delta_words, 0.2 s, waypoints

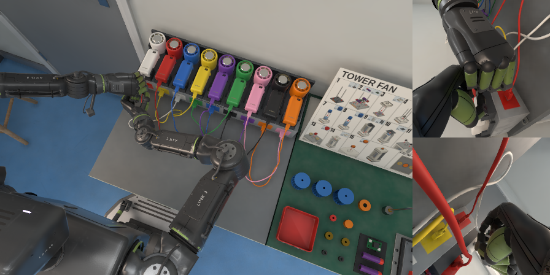R -229 868 476, 19 0 98, -88 44 17, 0, tips 18 40 106, 19 50 108, 7 45 63, -10 43 56, -22 42 51. L -230 855 499, 35 61 71, -92 9 39, 0, tips 18 -40 105, 19 -54 107, 6 -44 66, -10 -42 59, -22 -41 54. Base. Camera 951, 1 95 32, 100 -1 0

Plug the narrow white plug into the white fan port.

R tipright 1 open 1t501506497i501494497r501500500l501499501 L near 2 open 1t500498500i500502500m500500499r500500500l501500500 B500500500
